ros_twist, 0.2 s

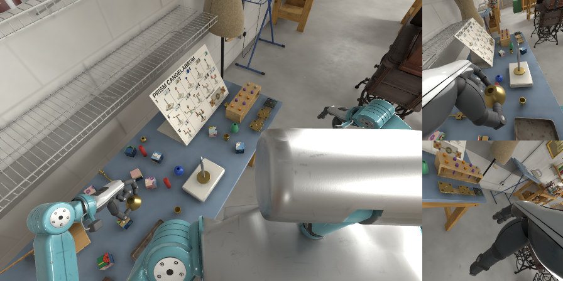R 479 -316 201, 0 0 -100, 100 0 0, 96, tips 15 -12 123, 21 106 124, 4 106 125. L 246 395 230, -11 -41 -91, -97 23 1, 27, tips 15 -18 107, 16 -75 108, 6 -45 63. Base. Camera 15 162 875, 56 -3 -83, -9 -100 -3

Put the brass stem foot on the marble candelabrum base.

right_twist: {linear: {x: 0.000, y: 0.000, z: 0.000}, angular: {x: 0.00, y: 0.00, z: 0.00}}
right_gripper: {position: 0.096}
right_thumb: {thumb_x: 0.000, thumb_y: 0.000, thumb_z: 0.000}
right_index: {index_x: 0.000, index_y: 0.000, index_z: 0.000}
right_middle: {middle_x: 0.000, middle_y: 0.000, middle_z: 0.000}
left_twist: {linear: {x: 0.158, y: -0.178, z: 0.032}, angular: {x: -0.03, y: 0.00, z: -0.23}}
left_gripper: {position: 0.011}
left_thumb: {thumb_x: 0.000, thumb_y: 0.000, thumb_z: 0.000}
left_index: {index_x: 0.000, index_y: 0.000, index_z: 0.000}
left_middle: {middle_x: 0.000, middle_y: 0.000, middle_z: 0.000}
cmd_vel: {linear: {x: 0.000, y: 0.000}, angular: {z: 0.00}}
